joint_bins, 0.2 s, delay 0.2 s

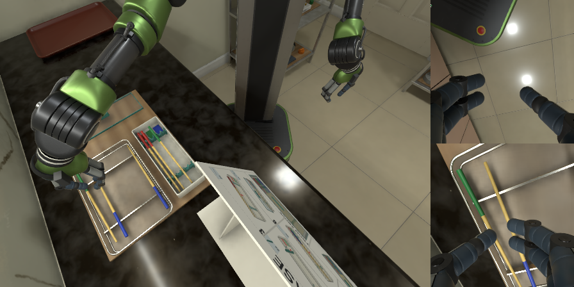R joints 22 27 57 -38 -54 -122, 614 -510 289, 2 -9 -100, -41 91 -10, 12, tips 0 -15 145, 12 14 146, -12 14 147. L joints -12 -29 85 -34 -82 -46, 174 264 109, 0 1 -100, -34 94 1, 40, tips 0 29 146, 12 -28 147, -12 -28 147. Torso joints 807. Base. Camera 780 -157 773, -50 -7 -86, -3 100 -6

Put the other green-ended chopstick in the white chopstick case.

130 128 126 135 135 118 26 128 128 128 128 128 128 128 128 128 128 128 128 128 128 128 81 128 128 128 128 128 128 128 128 128 128 128 128 128
